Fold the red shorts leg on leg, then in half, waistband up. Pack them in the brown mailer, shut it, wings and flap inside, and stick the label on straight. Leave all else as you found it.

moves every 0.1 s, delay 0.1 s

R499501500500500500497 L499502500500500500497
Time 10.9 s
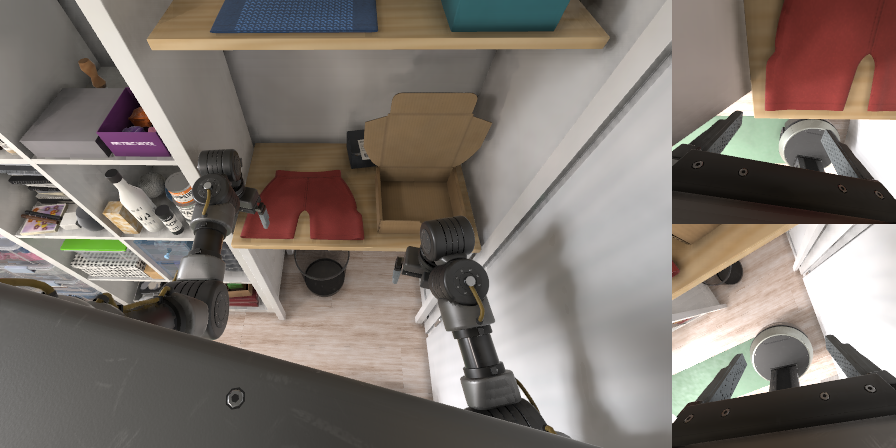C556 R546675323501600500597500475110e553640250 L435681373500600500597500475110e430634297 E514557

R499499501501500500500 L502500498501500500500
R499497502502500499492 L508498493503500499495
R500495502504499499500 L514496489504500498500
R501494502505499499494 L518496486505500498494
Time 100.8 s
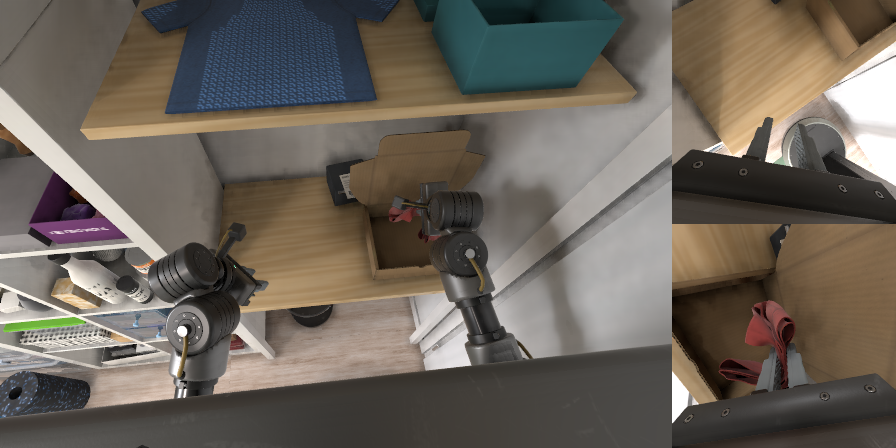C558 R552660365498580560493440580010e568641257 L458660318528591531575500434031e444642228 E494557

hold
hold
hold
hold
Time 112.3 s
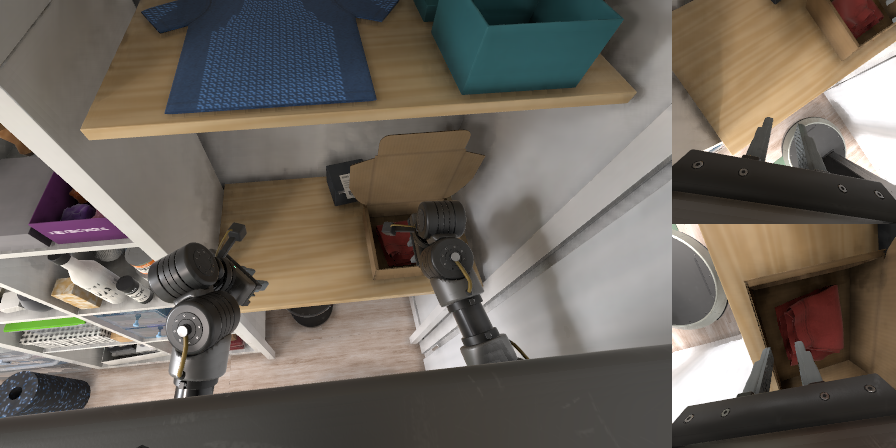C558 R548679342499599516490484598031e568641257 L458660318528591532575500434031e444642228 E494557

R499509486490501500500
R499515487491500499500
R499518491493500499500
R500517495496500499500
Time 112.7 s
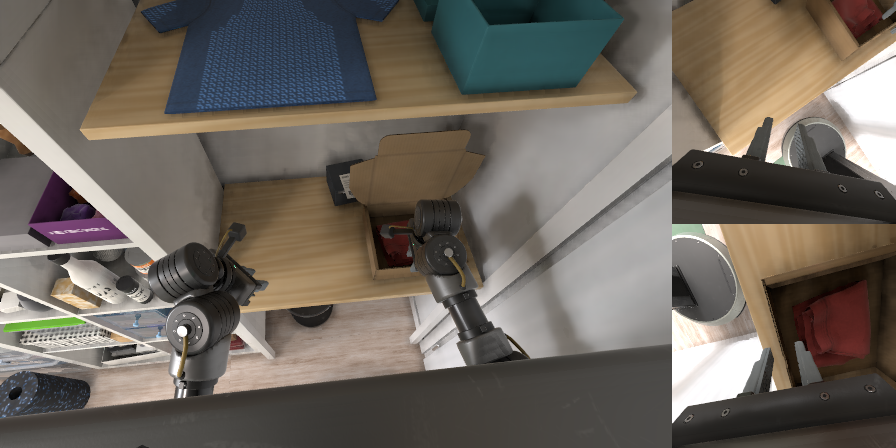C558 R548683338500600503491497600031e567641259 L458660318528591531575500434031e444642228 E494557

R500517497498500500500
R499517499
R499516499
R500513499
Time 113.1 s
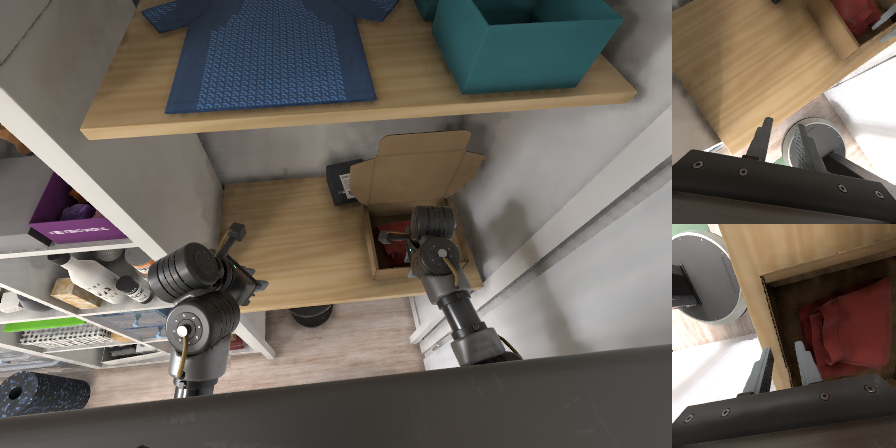C558 R548691337500600500491500600031e564641259 L458660318528591532575500434031e444642228 E494557

R500507498
hold
hold
hold
hold
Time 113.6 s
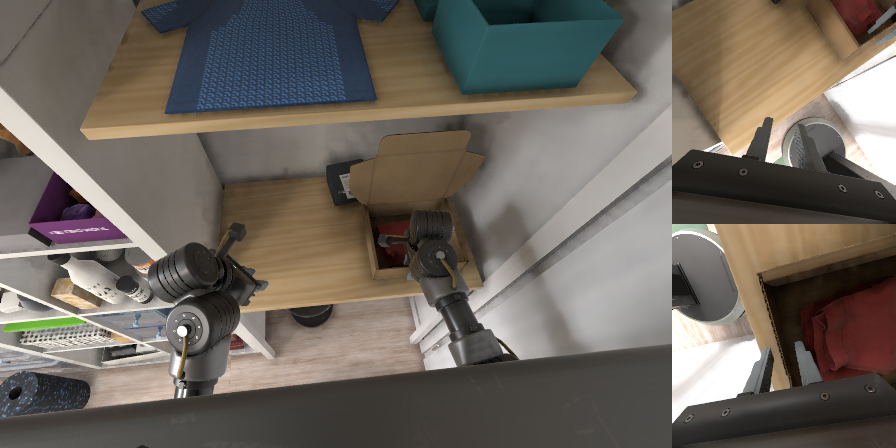C558 R548693337500600500491500600031e563641258 L458660318528591531575500434031e444642228 E494557

hold
R500501499
R500501500
hold
R500500499
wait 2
R500500499500500500497
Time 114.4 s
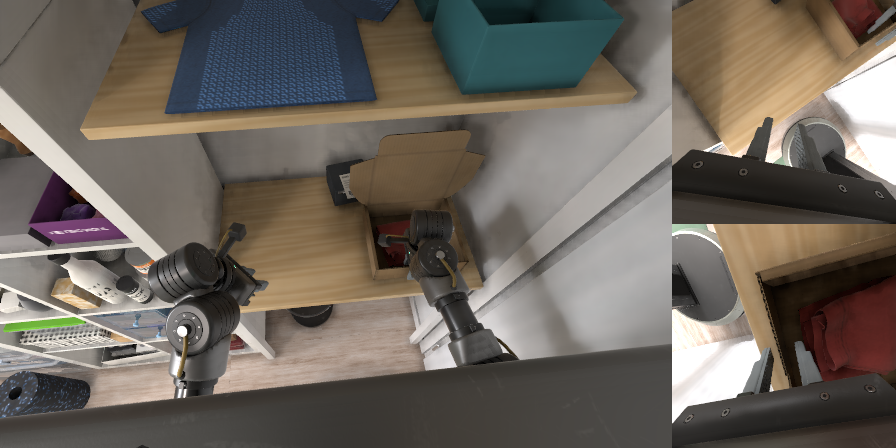C558 R548694337500600500491500600031e563641258 L458660318528591531575500434031e444642228 E494557

hold
hold
R500500499500500500497
hold
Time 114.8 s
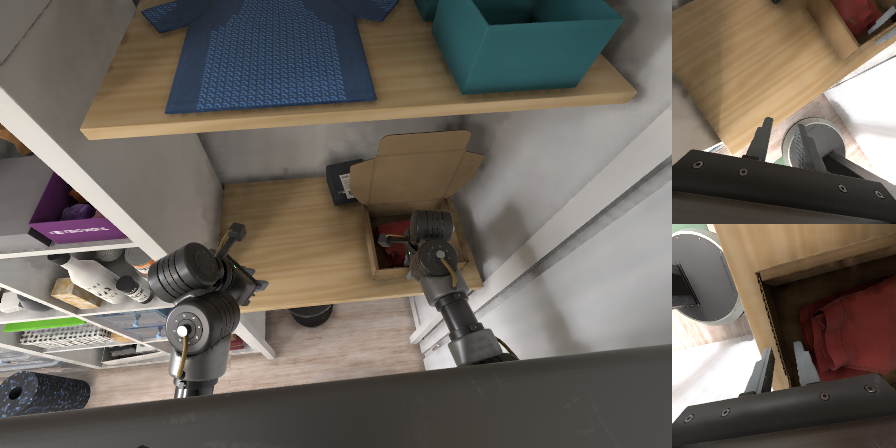C558 R548694337500600500491500600025e563641258 L458660318528591531575500434031e444642228 E494557

R500500498501500500497
hold
R500500499500500499497
hold
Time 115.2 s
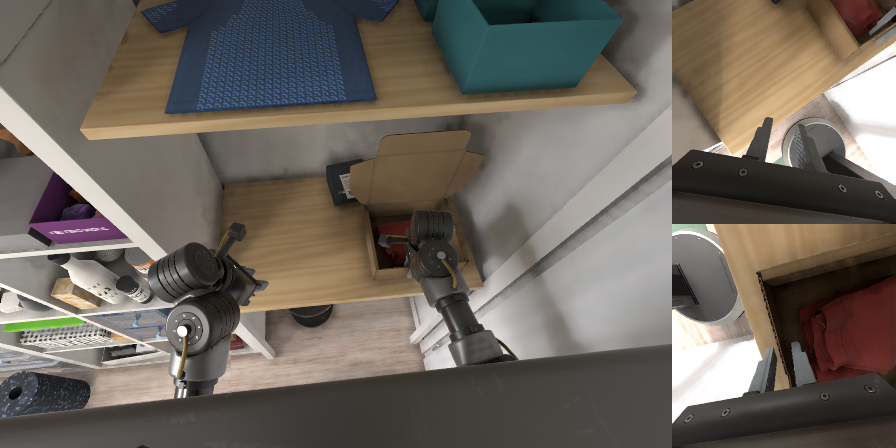C558 R548693337500600500491500600019e563641258 L458660318528591532575500434031e444642228 E494557

R499501499500500500496
hold
R499500498500500500497
hold
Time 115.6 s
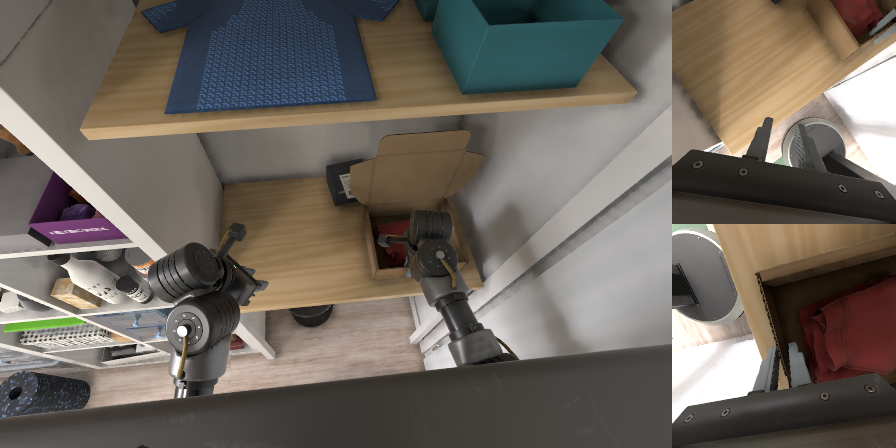C558 R548694337500600500491500600012e563641258 L458660318528591531575500434031e444642228 E494557

R500500499500500500497
hold
R500500499500500500497
hold
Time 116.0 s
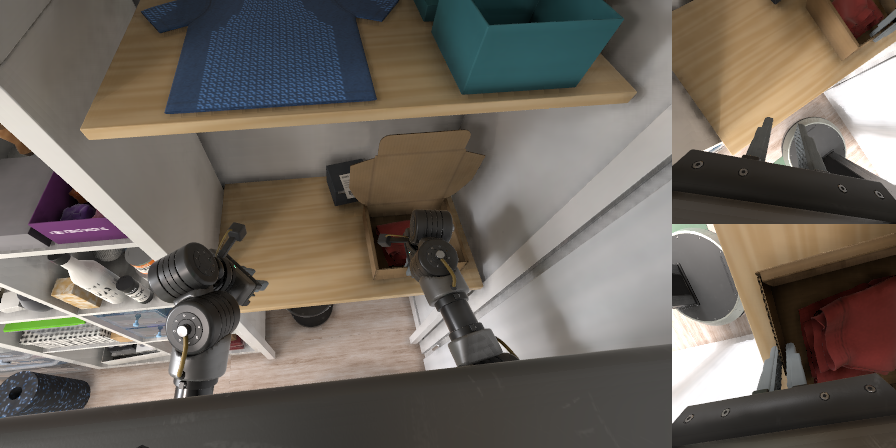C558 R548694337500600500491500600003e563641259 L458660318528591531575500434031e444642228 E494557

R500500499500500500497
hold
hold
R500500498501500500506
hold
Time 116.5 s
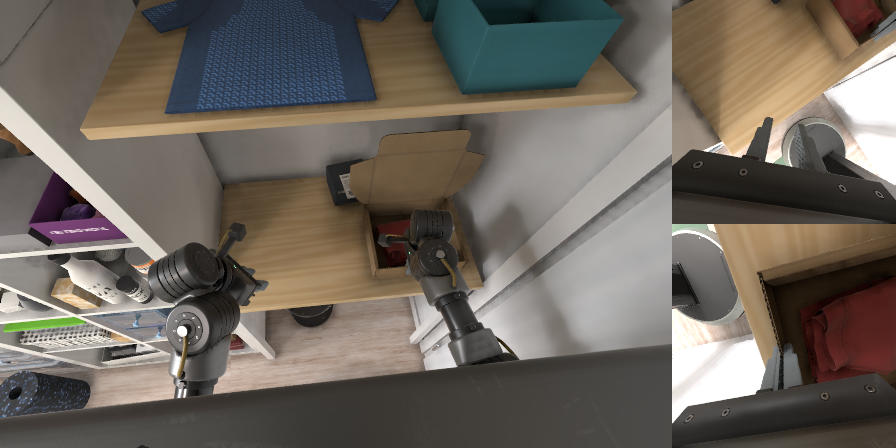C558 R548694337500600500490500600002e563641259 L458660318528591531575500434031e444642228 E494557

hold
hold
hold
hold
R500500499
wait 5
R495500498
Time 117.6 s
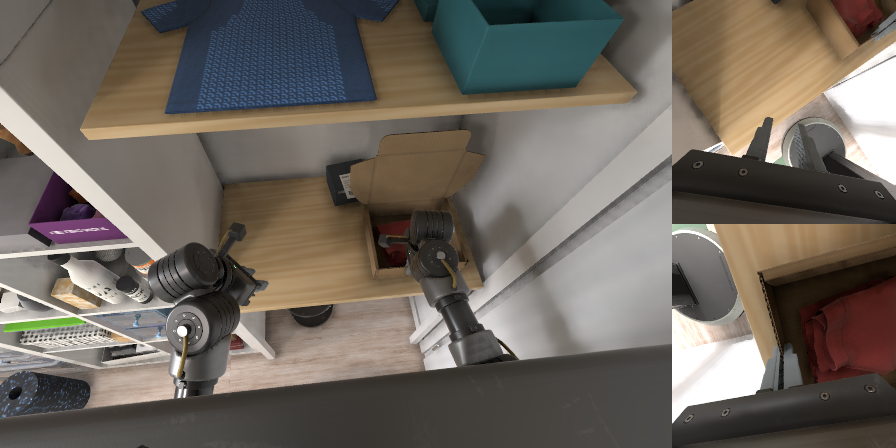C558 R548694337500600500490500600003e563641258 L458660318528591531575500434031e444642228 E494557

R490500497
R487500496
R486500496
R485500496
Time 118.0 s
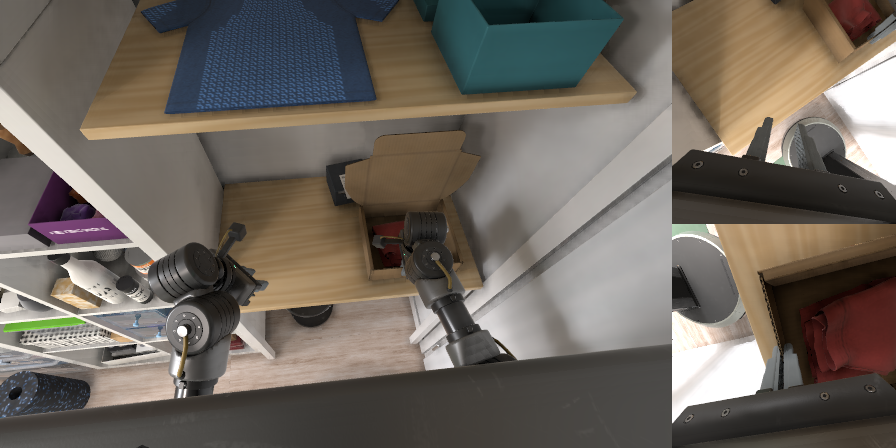C558 R544694336500600500491500600003e562641258 L458660318528591531575500434031e444642228 E494557

R483500495
R482500495
R481500495
R479500495
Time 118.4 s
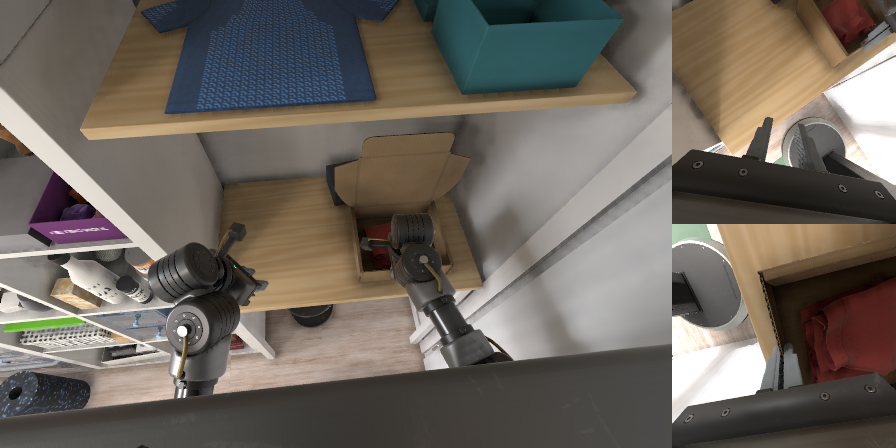C558 R537694335500600500491500600003e561641258 L458660318528591532575500434031e444642228 E494557

R479500495
R479500494
R478500494
R477500494
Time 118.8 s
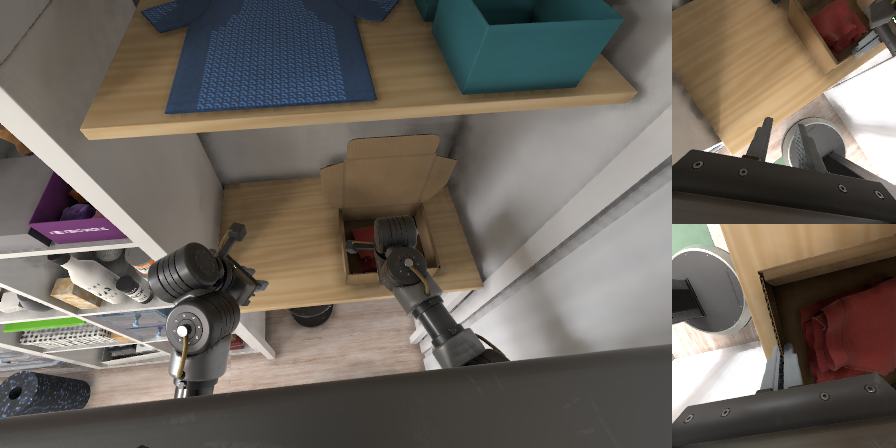C558 R527694333500600500491500600003e559641259 L458660318528591531575500434031e444642228 E494557

R477500494
R478500494500500500500
R478500495
R478500495
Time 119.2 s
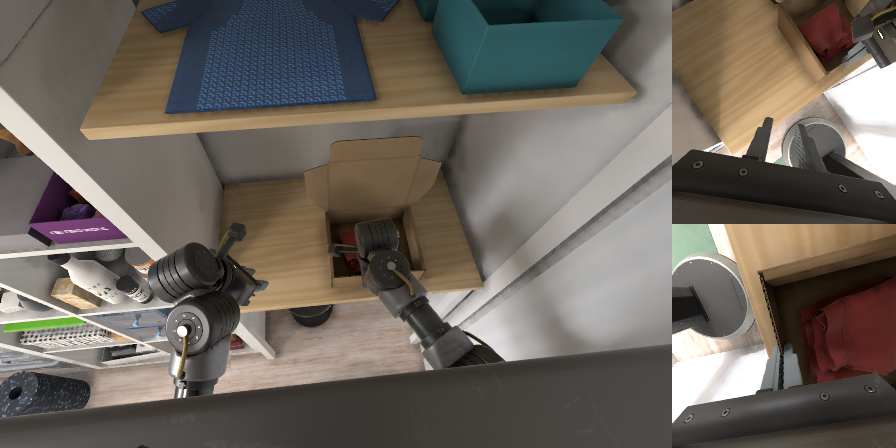C558 R519694331500600500491500600003e556640260 L458660318528591532575500434031e444642228 E494557

R477500494
R478500494
R479500495
R480500495
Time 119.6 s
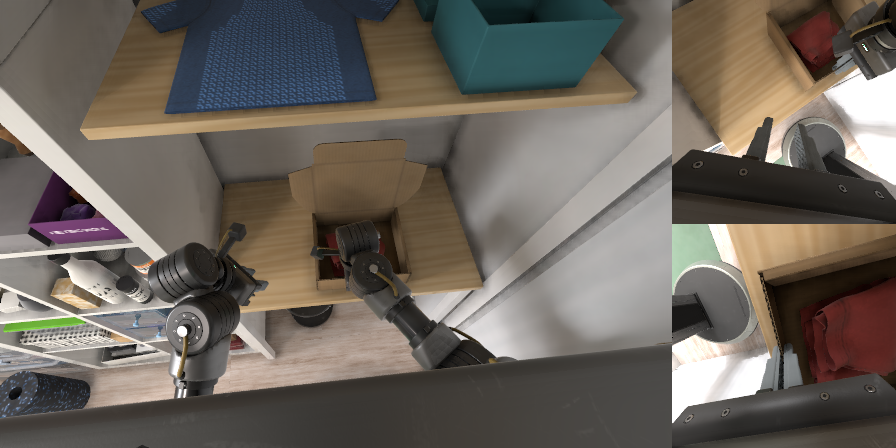C558 R509694329500600500491500600003e552639262 L458660318528591531575500434031e444642228 E494557

R480500495
R482500495
R483500495
R484500495
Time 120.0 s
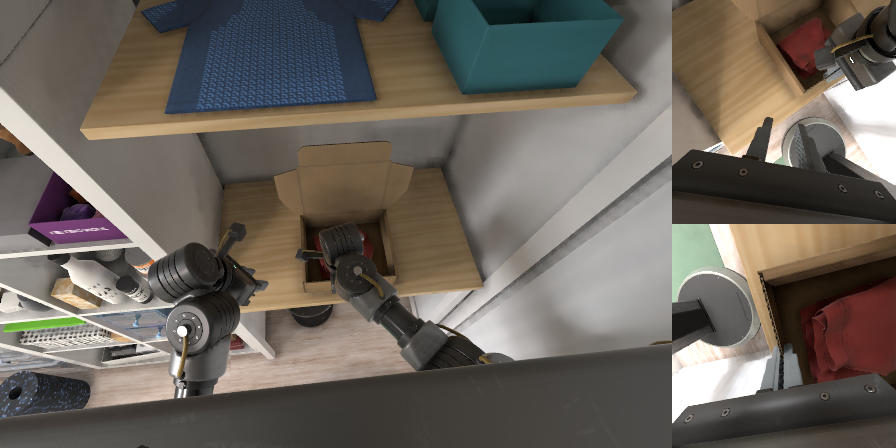C558 R501694328500600500491500600003e548639263 L458660318528591531575500434031e444642228 E494557

R486500496
R488500497
R489500498
R493500498
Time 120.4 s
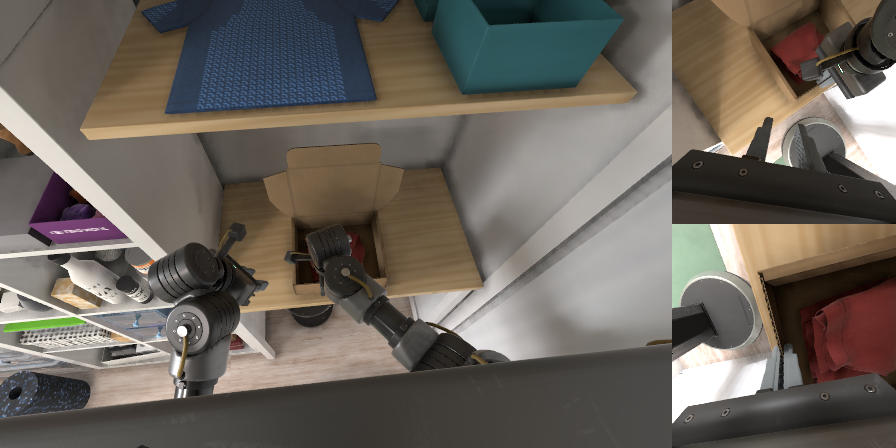C558 R495694326500600500491500600003e545638264 L458660318528591532575500434031e444642228 E494557

hold
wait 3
R500500499500500500521 L500501499500500500507
hold
hold
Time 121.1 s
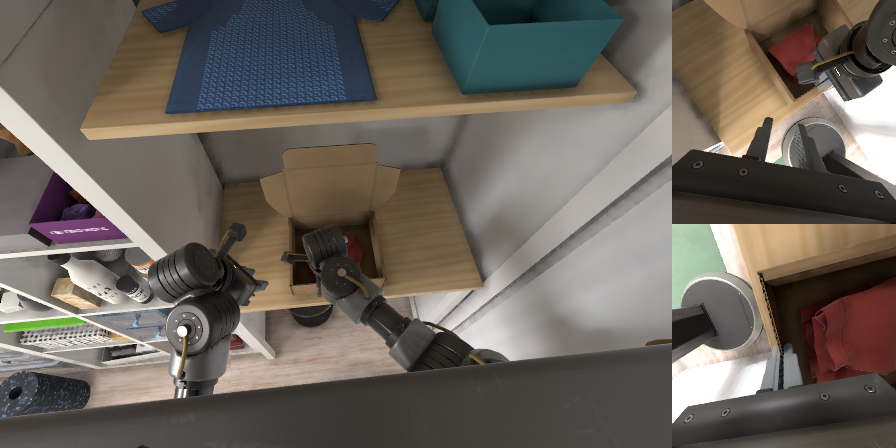C558 R494694326500600500491500600003e544637265 L458660318528591531575500434031e444642228 E494557

hold
hold
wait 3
R501499499 L499500499500500500496
R501494499 L498497502501500501500
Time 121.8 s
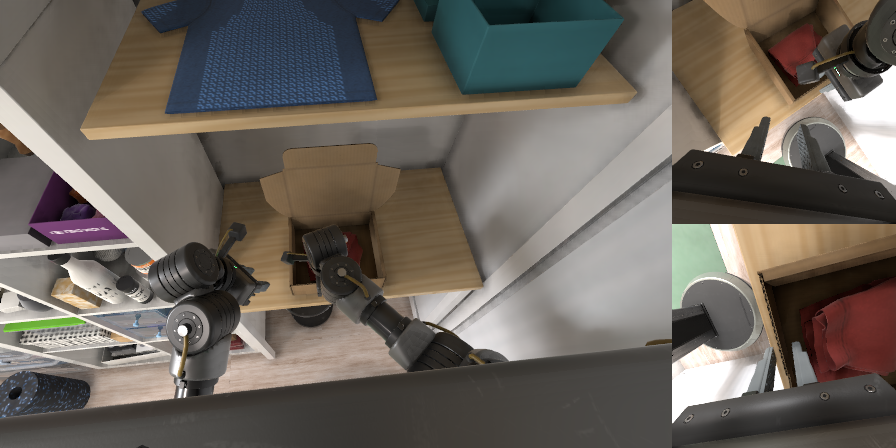C558 R494694326500600500491500600024e544637265 L458660318528591531575500434038e444642228 E494557

R500488499 L498495506503501501497
R500483499 L497493508504501502500
R501481499500500500503 L497492509504501502500
R501481500 L496491511504502502500
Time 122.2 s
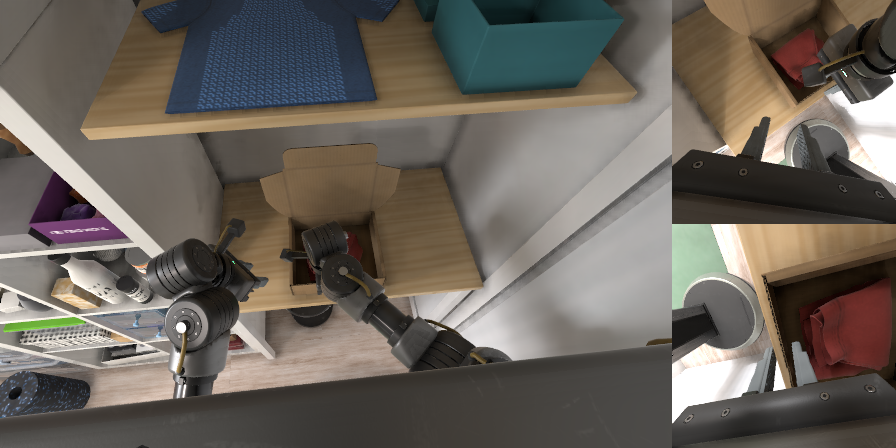C558 R494689326499600500491500600024e545637266 L457658320527590534575503433038e444642230 E494557

R501480500501500499506 L496491512504502501504
R502479500503500500500 L497491513504502502500
R504479501506500502503 L497491513505501502500
R507479503508499503500 L497490513505501502500
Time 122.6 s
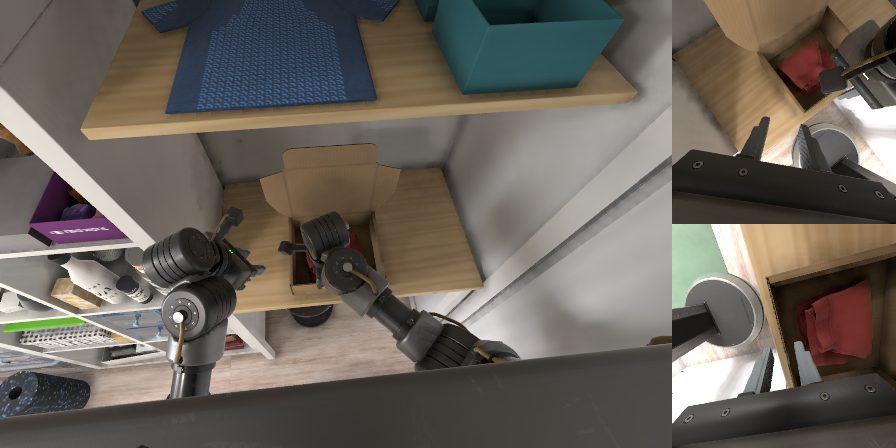C558 R495680326499600502491498600030e548637268 L456654326526589538572509432039e443642235 E494557

R511479505509499504503 L498490514505502502504
R515479507509500504500 L497491515506502503500
R518479509510500504503 L497491515506502503503
R520478511510499504500 L498492515506503503500
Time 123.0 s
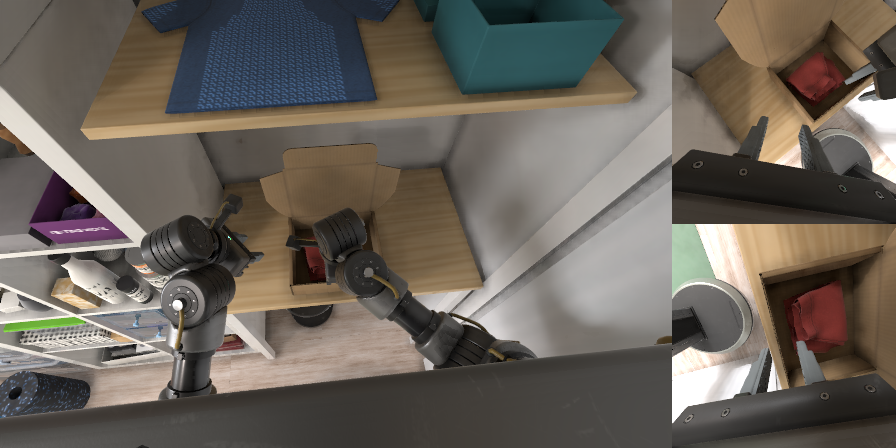C558 R499671329494599514490485598036e557638268 L455649333524586545570516431043e443641240 E494557

R522478513510499504503 L498493515506503503500
R522480513510499503500 L499493515505504504500
R522481514511500503500 L499493516505505506500
R520482514511500504500 L499494516505505507500
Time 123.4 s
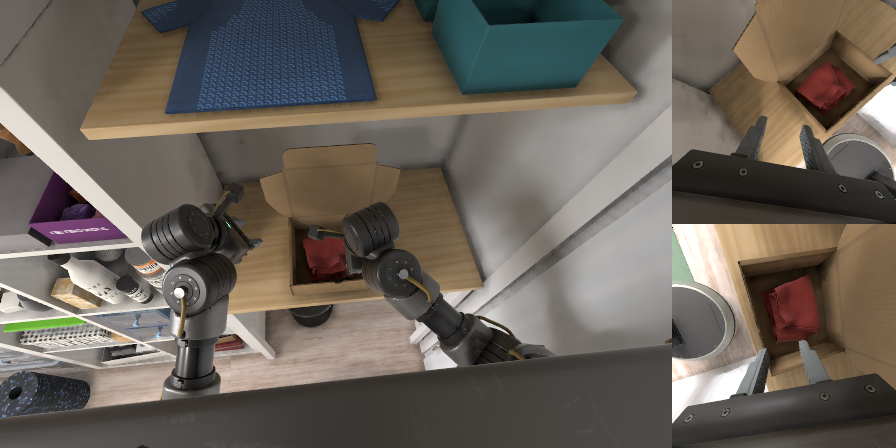C558 R508661335488595529490470595042e566639267 L454646340522584550566525429046e444641245 E494557

R518483515510501503500 L499494516505506507500
R516484515508501502500 L499494515505506506500
R515484516507502502503 L500494515505506506500
R514486517506502502500 L501494515505506507500
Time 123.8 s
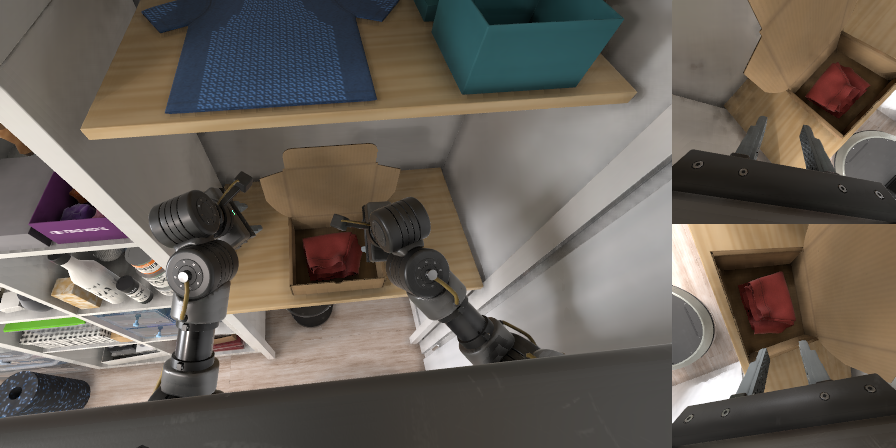C558 R517654342484589542493457590042e572639265 L454643347519582554556536426046e443640250 E494557

R514486519506502501500 L501494515505505507500
R512486519506502501500 L501495514505505506500
R512486520506503501500 L502496514505505506500
R512488520506503501500 L503496513505505506500
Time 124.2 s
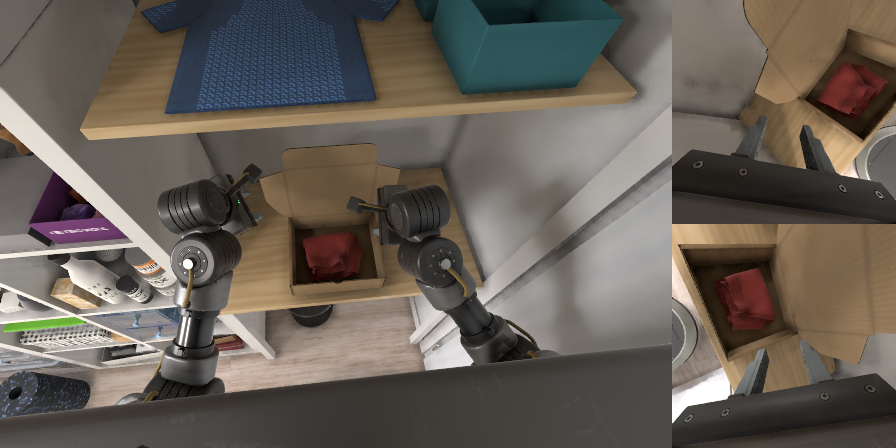C558 R523647350483585550496449586045e571639265 L455641354515580558546547424046e441639254 E494557

R512489521506502501500 L503496513504505506500
R510490521506502501500 L503496512504505505500
R510491521505502501500 L502497511504505505500
R509492520505502501500 L502498510504505505500
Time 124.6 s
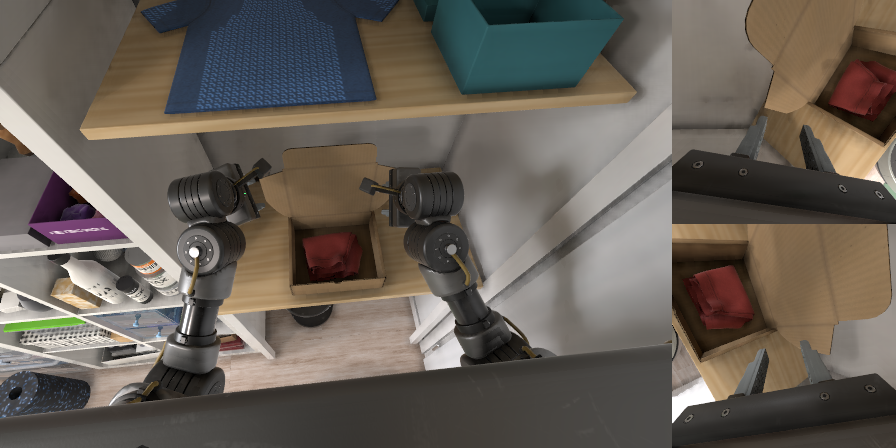C558 R528643360483580557500442582045e566639266 L456639360513577562535555424046e441637258 E494557

R508493519505502501500 L503498510504504505500
R507494518505502501500 L503499509504503504500
R507494517504501501500 L503499508503503504500
R506496515504501500500 L503499506503503504500
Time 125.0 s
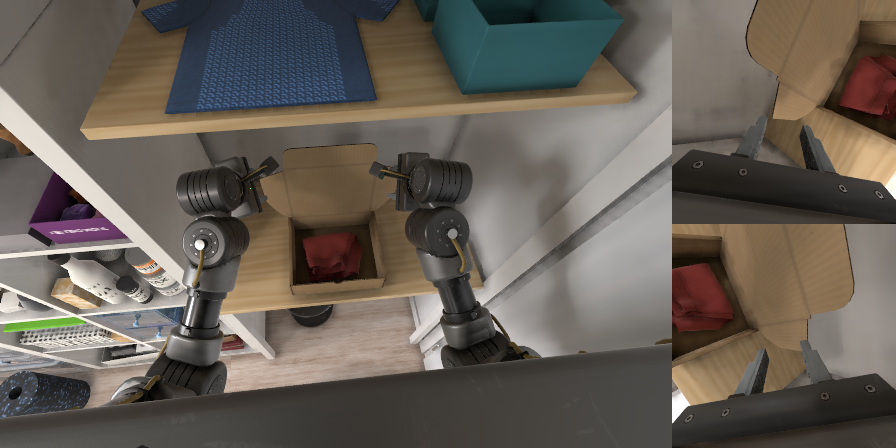C558 R533640369483576563503437577045e557638268 L457639365512575565526561425046e441637260 E494557

R505496513503501500500 L502500505503503503500
R503498507502501500500 L500500503502502502500
hold
hold
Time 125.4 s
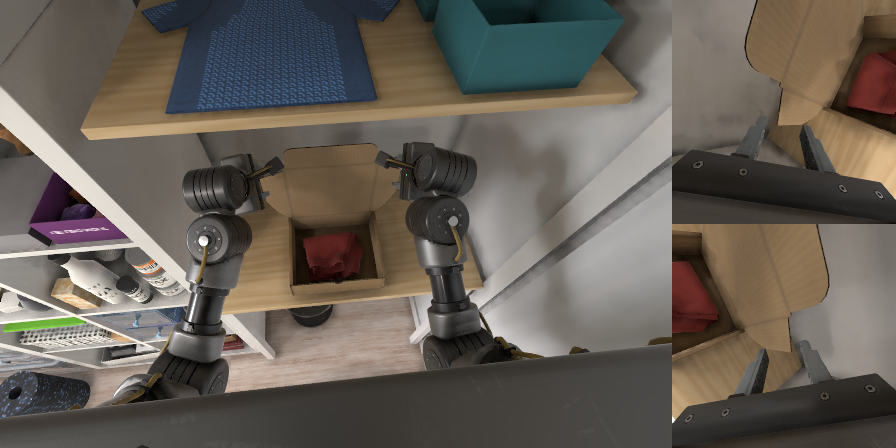C558 R535638375483573566505434575045e550637269 L458639368512573567521565426046e442636261 E494557

L500499498
hold
hold
hold
R499499498 L499499499
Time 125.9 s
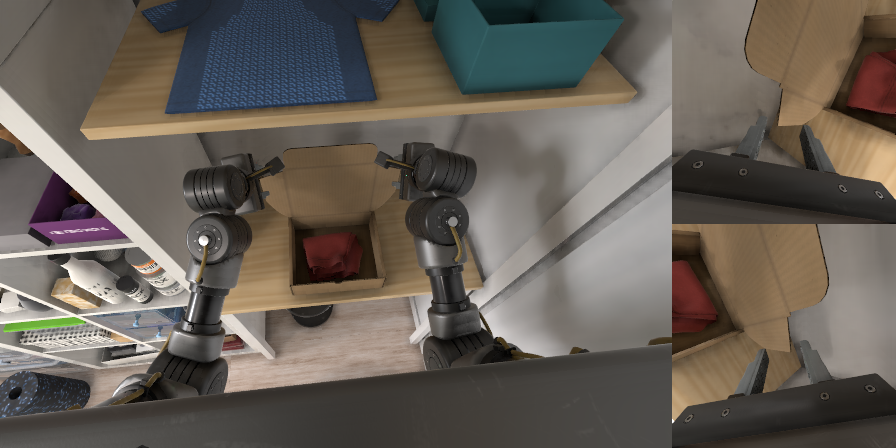C558 R535638375483573566505434575045e551637269 L458639368512573567520565427046e442636261 E494557

hold
hold
hold
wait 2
Le501497508
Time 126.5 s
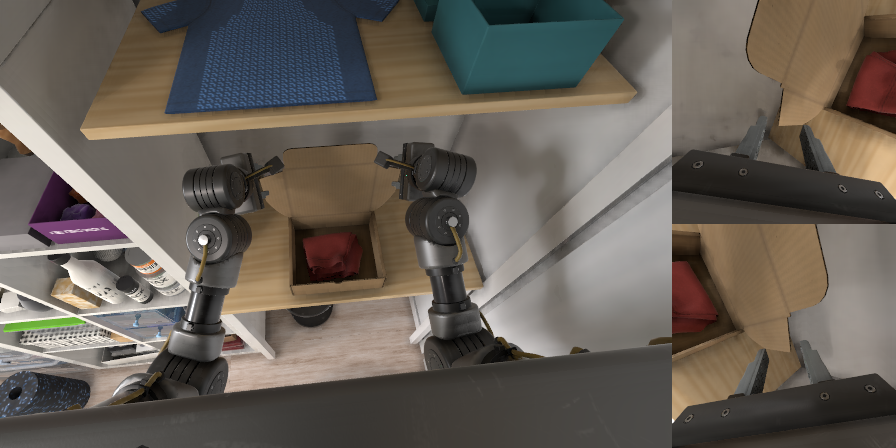C558 R535638374483573566505434575045e551637269 L458639368512573567520565427046e442636261 E494557

hold
hold
Le504496508
hold
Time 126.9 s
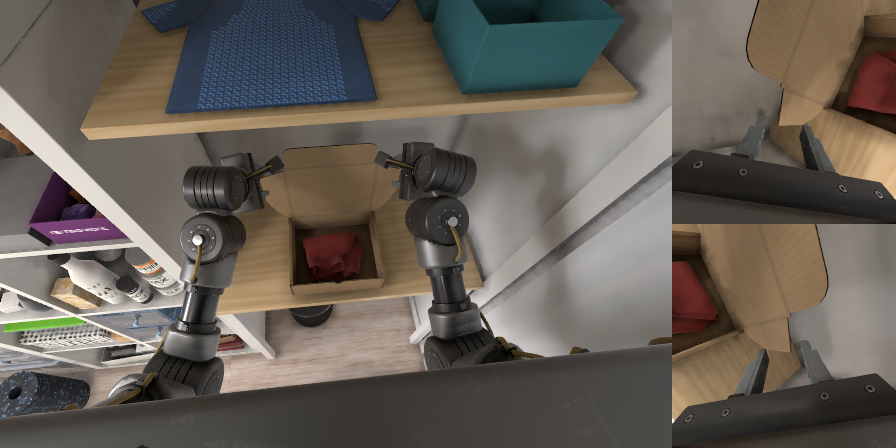C558 R535638374483573566505434575045e551637269 L458638368512573567520565427046e440636261 E494557

Re497497506
R499501499 L500501499
R499504503 L500503503
R498506507 L501506507
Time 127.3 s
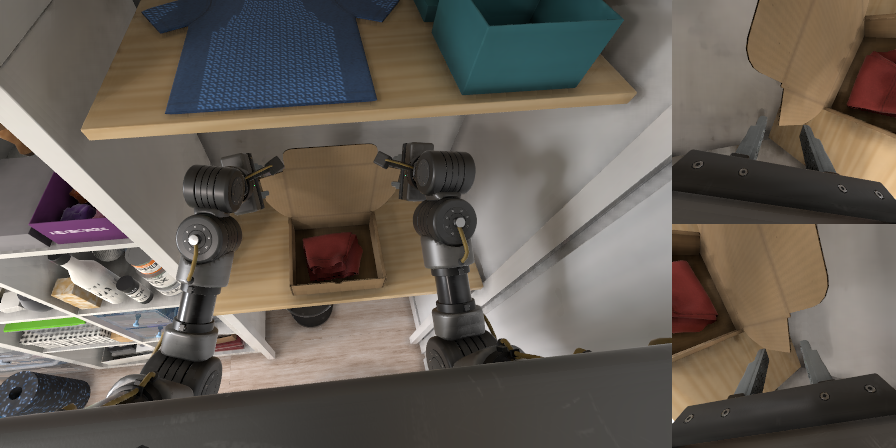C558 R535638375483573566505434575045e552638269 L458639369512573567520565427046e439637261 E494557

R497507510 L500508510
R497508510e498495515 L500509510
R498509508e500495514 L501509508
R499509506e498495512 L501509506
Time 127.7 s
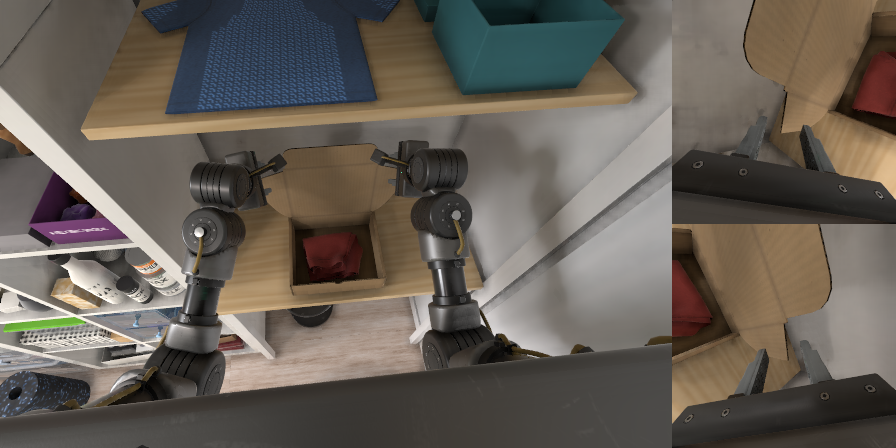C558 R534641379483573566505434575045e551637270 L459642373512573567520565426046e441636263 E494557

R498508504e496495511 L501508504
R498508502e497496510 L501507502
R498507501 L501507501
R498507499500500500497 L500506500500500500495
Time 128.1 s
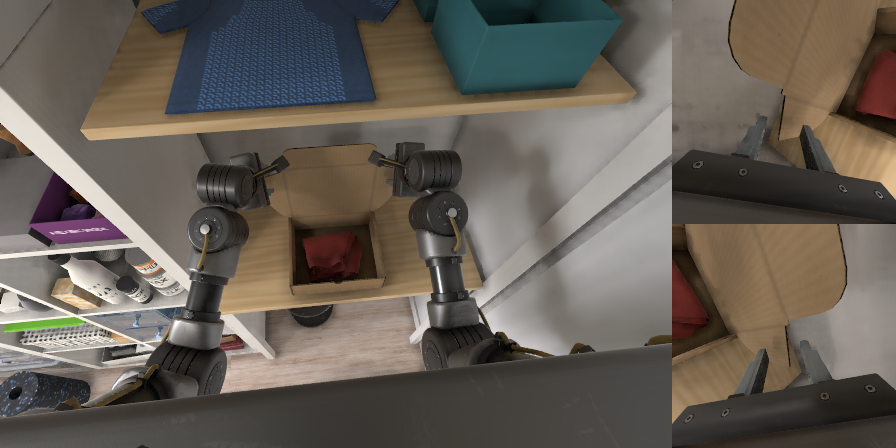C558 R533645382483573566505434575045e550636271 L459646376512573567520565427046e441635264 E494557

R499505494 L500506494
R500504488500499499497 L501504489500501501489
R501502485501499499497 L501502486
R501501485501499499497 L501501485501501502493
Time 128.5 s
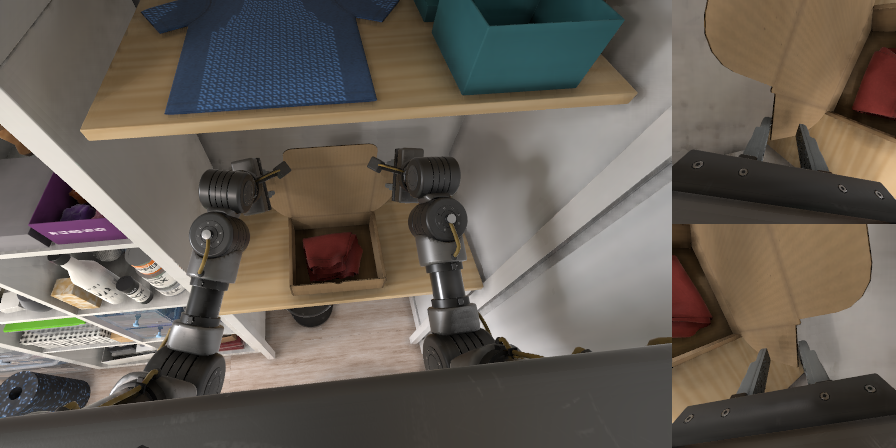C558 R533647379483573566504434575039e550637269 L460648373512573567519565426035e441636262 E494557

R501501486500499499497 L500501486501502502500
R501500488500499499497 L500502487500502502495
R501501489500499499497 L500501489
R501502490500499499497 L500501490500501501496
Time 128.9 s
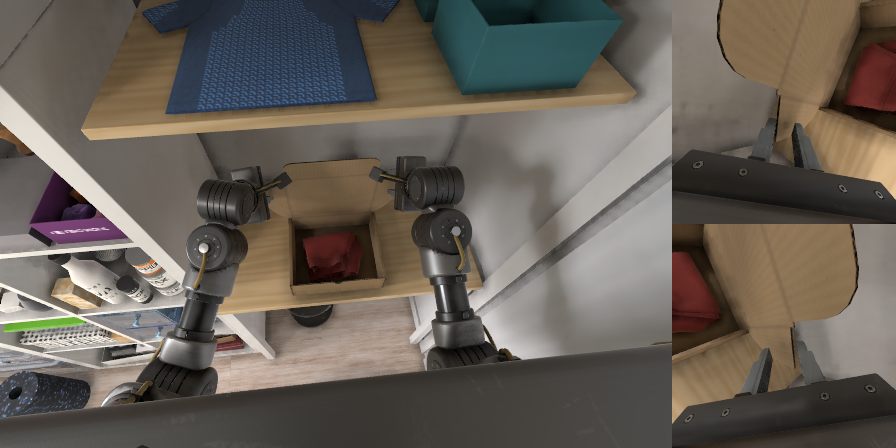C558 R533647374483573566502433575033e552639264 L460648368512573568516566426024e438638258 E494557

R500501491501499499497 L500501490500501501500
R500501491501499499497 L500502491500501501500
R500501494500500499497
R500501498500500500497
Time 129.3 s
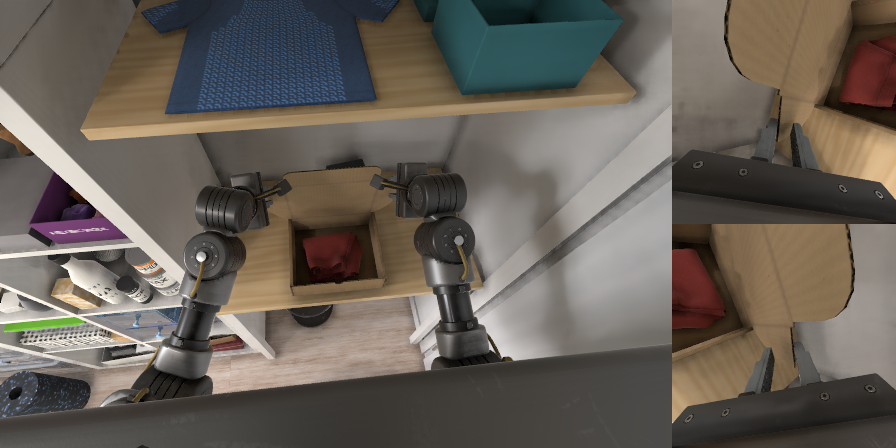C558 R534648371483573566500433574027e554640261 L460648365512573567514566426020e436639255 E494557

R500501500500500500497
R499501499500500500497
R499501498500500500497
R499501498500500500497
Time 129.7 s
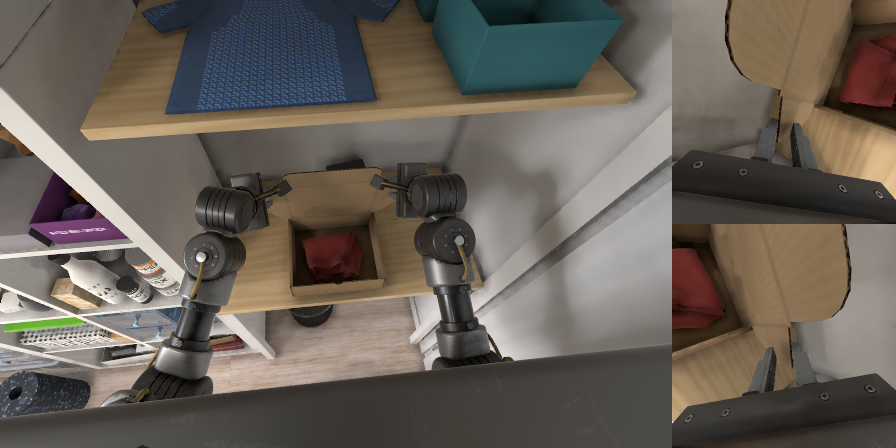C558 R534648371483573566500433574022e553640261 L460648365512573567514566426020e436639255 E494557

R499500498500500500497 L500500498500499500497
R499500499499503502497 L500500499500497498500
R499500500498505505500 L499499500500495496500
R500500499498507506500 L499499500499493494500
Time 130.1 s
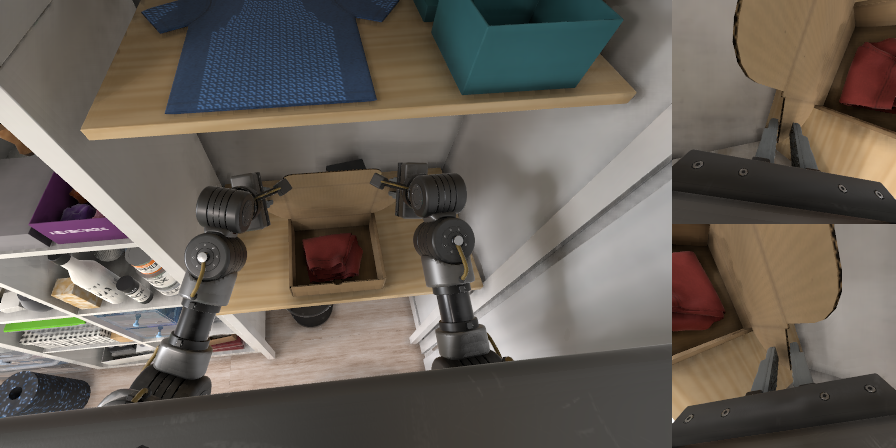C558 R534647371483573566504434575018e553640261 L460648365511573567518565426017e435639255 E494557

R499500498498508507500 L499500498499492492500
R500501497498509508500 L500501497499491492500
R500501496498510509500 L501501496499491492500
R500501495498511509500 L500501495498490491500
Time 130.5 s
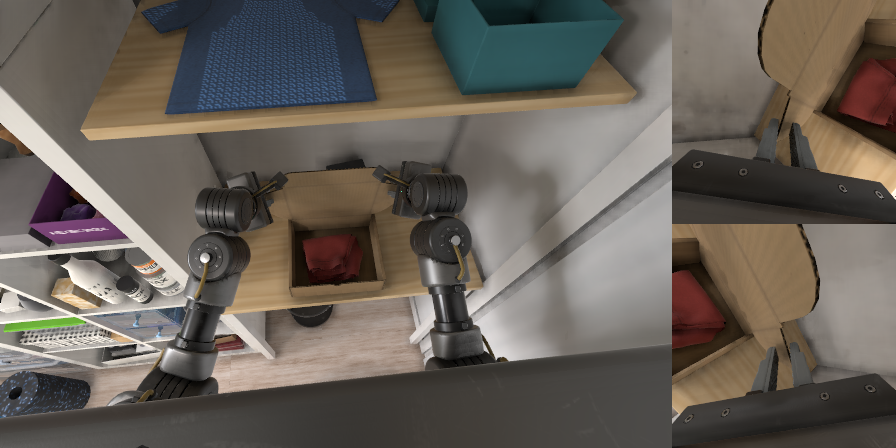C558 R534648370482573566521437575018e550639261 L460648365511573568533561428017e438639255 E494557

R499502494498511509500 L501502494498489490500
R499502494497511510500 L501502494498488490500
R499502494497512511497 L501502494498488489500
R498502495497513511500 L501501495499488489497
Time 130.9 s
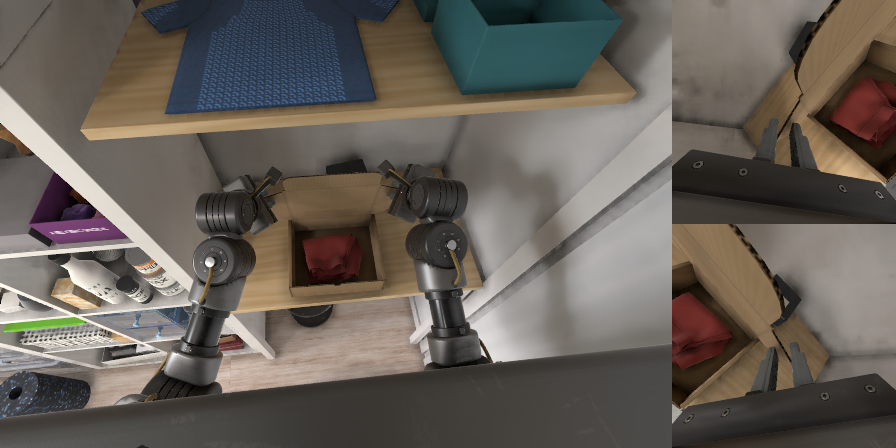C558 R534648368483573566545446571017e549640259 L460648363512573567556551435018e441639253 E494557

R498502495497513511500 L502501495499487489508
R498502495497513512500 L502502496498487488500
R497502495497513512500 L502501496498487488490
R497502496497513512496 L503502496498486488497
